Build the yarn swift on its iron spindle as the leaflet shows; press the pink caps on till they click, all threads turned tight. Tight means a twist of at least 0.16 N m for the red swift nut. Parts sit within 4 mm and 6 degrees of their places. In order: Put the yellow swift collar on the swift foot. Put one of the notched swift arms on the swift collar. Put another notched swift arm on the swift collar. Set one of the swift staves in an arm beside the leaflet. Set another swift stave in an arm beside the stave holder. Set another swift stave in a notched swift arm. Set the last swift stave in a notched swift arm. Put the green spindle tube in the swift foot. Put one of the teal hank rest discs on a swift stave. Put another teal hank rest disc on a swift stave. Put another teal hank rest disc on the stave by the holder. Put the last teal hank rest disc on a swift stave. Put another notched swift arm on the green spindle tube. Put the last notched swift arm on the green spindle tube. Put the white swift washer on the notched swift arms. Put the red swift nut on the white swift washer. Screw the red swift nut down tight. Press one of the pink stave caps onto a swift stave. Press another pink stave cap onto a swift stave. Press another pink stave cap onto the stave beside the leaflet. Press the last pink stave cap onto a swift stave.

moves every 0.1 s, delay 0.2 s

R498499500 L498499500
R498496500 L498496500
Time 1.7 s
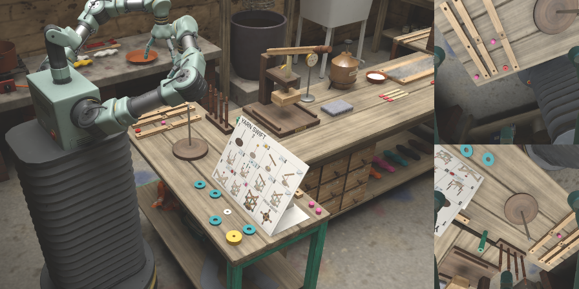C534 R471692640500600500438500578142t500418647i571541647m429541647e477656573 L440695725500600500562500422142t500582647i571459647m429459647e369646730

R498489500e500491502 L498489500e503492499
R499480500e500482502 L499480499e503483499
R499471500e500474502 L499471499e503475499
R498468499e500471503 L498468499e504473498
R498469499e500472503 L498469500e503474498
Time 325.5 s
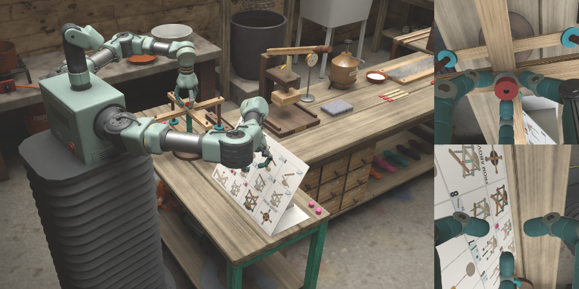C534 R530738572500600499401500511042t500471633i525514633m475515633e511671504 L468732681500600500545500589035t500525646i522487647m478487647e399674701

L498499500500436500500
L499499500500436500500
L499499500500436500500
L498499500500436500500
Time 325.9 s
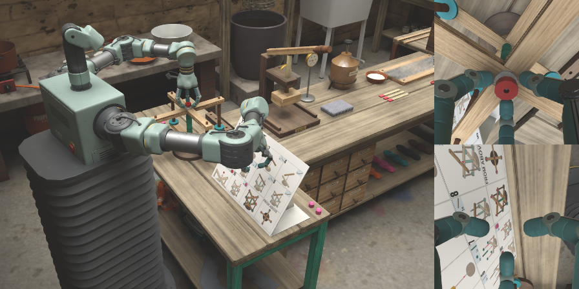C534 R530738572500600499401500511042t500471633i525514633m475515633e511671504 L468732681500600500469500595035t500525646i522487647m478487647e400678701

L498499500500436500500e505518497
L498499499500437500500
L498499499500440500500
L498499500500458500500
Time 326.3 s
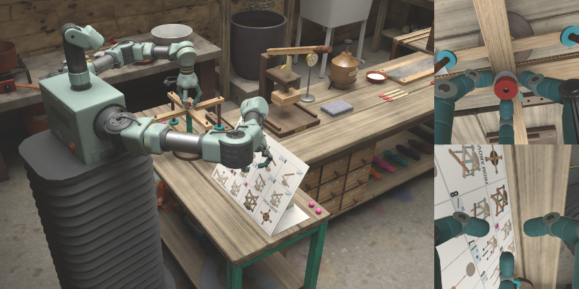C534 R530738572500600499401500511042t500471633i525514633m475515633e511671504 L468732681500600500411500547035t500525646i522487647m478487647e400684701

L498499500500478500500
hold
hold
hold
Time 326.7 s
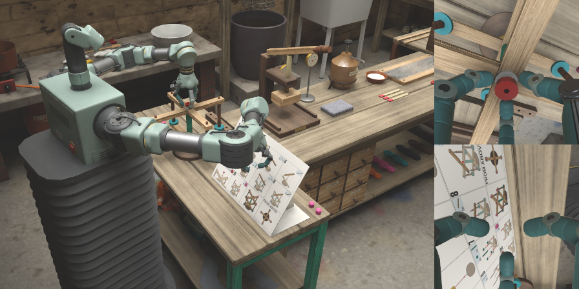C534 R530738572500600499401500511042t500471633i525514633m475515633e511671504 L467733681500600500401500511035t500525646i522487647m478487647e401686700

L499498500500504500500t500497501i497503500m504503500
L499498501500509500500t500496501i496503500m505503500
L499498501500518499500t500495500i496503500m505503500
L498499500500527499500t500494500i496502500m505503500
L498499500500540500500t500494500i496503500m505503500
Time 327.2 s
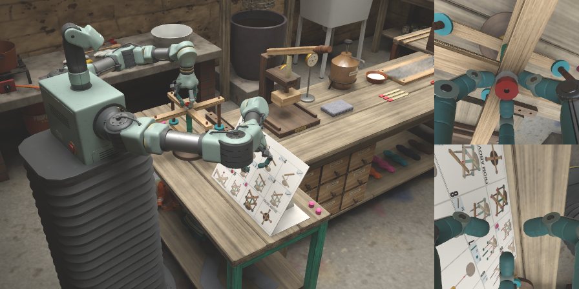C534 R530738572500600499401500511042t500471633i525514633m475515633e511671504 L468732681500600500401500517028t500522647i519489647m481489647e401685700

L498499500500552500500t500499499i499501499m502501499
L498499500500560500500t500488494i486509492m516509491
L498500500500563500500t500477487i473517481m528516480
L498499500500564500500t500474485i469519477m532518476
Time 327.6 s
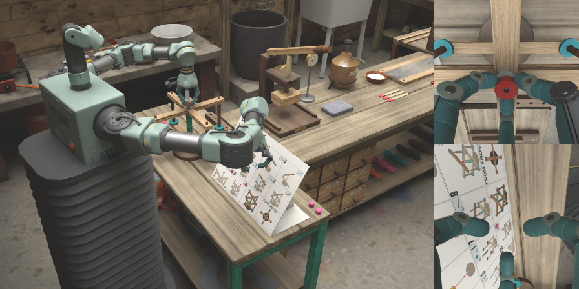C534 R530738572500600499401500511042t500471633i525514633m475515633e511671504 L467732681500600500422500563024t500520647i517489647m483490647e400681701

L498498500500564500500t500479489i475516483m526515482
L498498500500564500500
L498498500500564500500
L499498500500564500500
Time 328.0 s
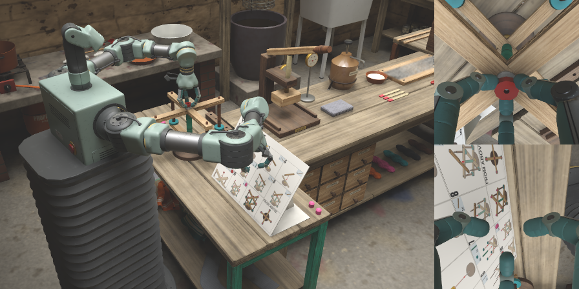C534 R530738572500600499401500511042t500471633i525514633m475515633e511671504 L467733681500600500488500599021t500518646i515490646m485491646e400676701

L499498500500564500500
L498498500500564500500
L498498500500564499500e501494499
L498498500500564500500
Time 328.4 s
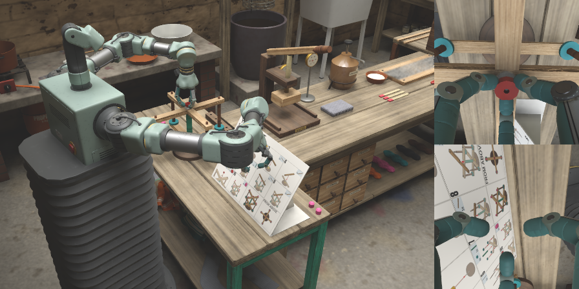C534 R530738572500600499401500511042t500471633i525514633m475515633e511671504 L467733681500600500561500579021t500518646i516490646m485491646e400671701

L498498501500564500500i476517483
L499498500500564500500
L498498500500564500500t500478488i474518482m528516480
L498498500500564500500t500475485i471519478m531518476
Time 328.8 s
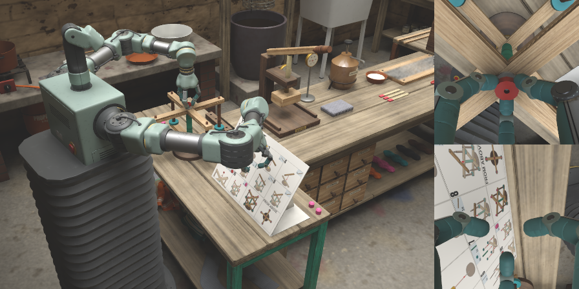C534 R530738572500600499401500511042t500471633i525514633m475515633e511671504 L467733681500600500599500514021t500518646i516490646m484491646e399668701

L499498500500564500500t500479489i476516484m526515482
L499498500500564500500
L498498500500564500500
L498498500500564500500m526516482
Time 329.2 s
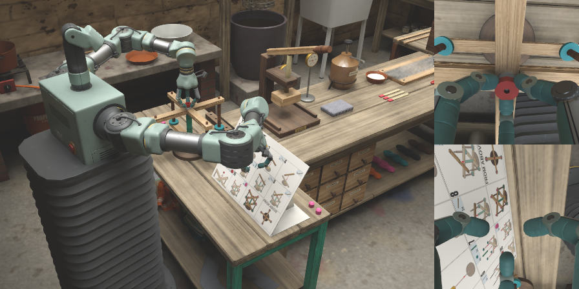C534 R530738572500600499401500511042t500471633i525514633m475515633e511671504 L468733681500600500580500440020t500518646i516490646m485491646e400665700

L498498500500564500500
L498498501500564500500
L498498500500564500500
L498498500500564500500
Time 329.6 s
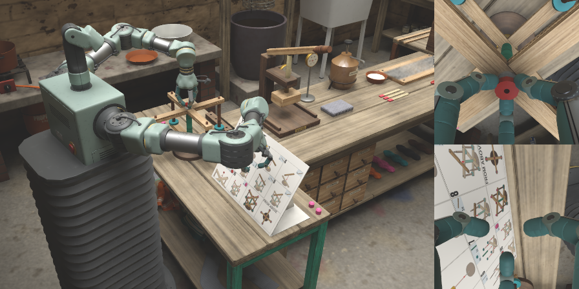C534 R530738572500600499401500511042t500471633i525514633m475515633e511671504 L468733681500600500515500401021t500518646i516490646m485491646e400662699

L498498500500564500500t500476486i473518480m529517478
L498498500500565500500t500479488i476516483m526515482
L498498500500561500500
L498498500500543500500
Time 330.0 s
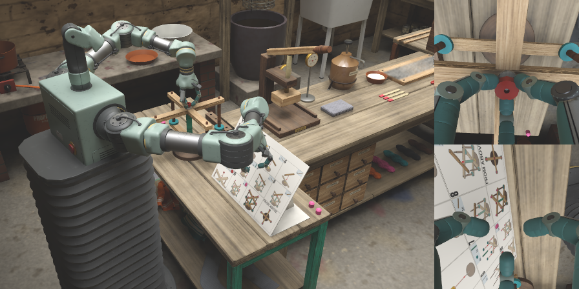C534 R530738572500600499401500511042t500471633i525514633m475515633e511671504 L467733681500600500442500419020t500518646i516490646m485491646e400659699

hold
L499498500500507500500
hold
hold
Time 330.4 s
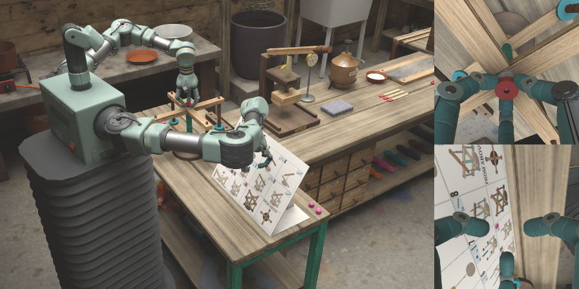C534 R530738572500600499401500511042t500471633i525514633m475515633e511671504 L467733681500600500411500454020t500518646i516490646m485491646e400658698

L498498500500496500500t500484492i481513489m520513488
L498498500500491500500t500494498i493505497m507505497
L498498500500483500500t500501500i501500500m499500500
L498498500500473500500t500502500i501499500m498499500
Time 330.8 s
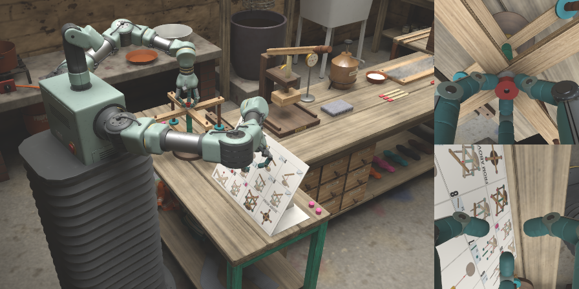C534 R530738572500600499401500511042t500471633i525514633m475515633e511671504 L468733681500600500412500453021t500518646i516490646m485491646e400658698

L498499500500459500500t500503499i502498499m497499499
L498499500500447500500t500503499i503498499m497499499
L498499500500439500500t500504500i503498500m495498500e501511502
L498499500500436500500i503499501
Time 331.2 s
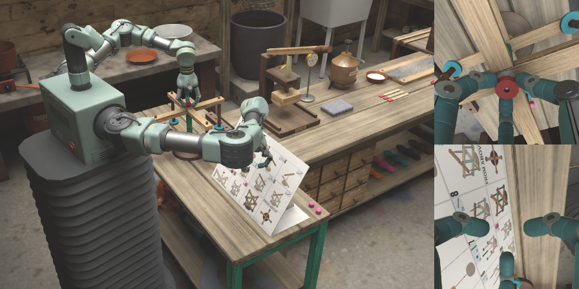C534 R530738572500600499401500511042t500471633i525514633m475515633e511671504 L468733681500600500435500424027t500522646i518489646m482489646e400659698

L499499500500436499500
L499499500501436499500m499500500
L498499500500436500500
L498499500500435500500
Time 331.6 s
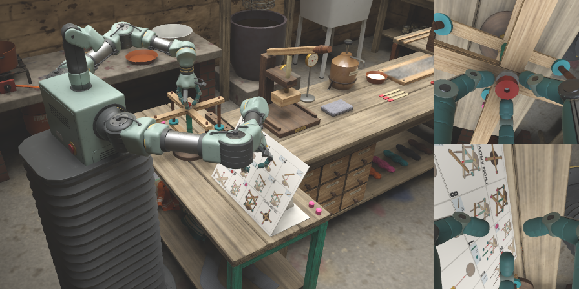C534 R530738572500600499401500511042t500471633i525514633m475515633e511672504 L468733681500600500505500400034t500525646i521488647m478487646e400662699

L498499500500435500500
L498499500500435500500
L498499500500435500500
L498499500500435500500
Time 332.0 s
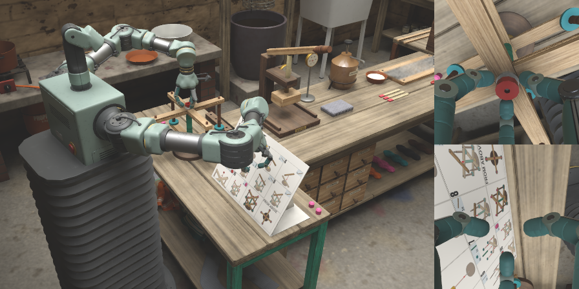C534 R530738572500600499401500511042t500471633i525514633m475515633e511672504 L468733681500600500574500433034t500525646i522488647m478487646e400665700

L499498500500435499500
L498499500500436500500
L498499499500436500500
L498499500500435500500e504515500
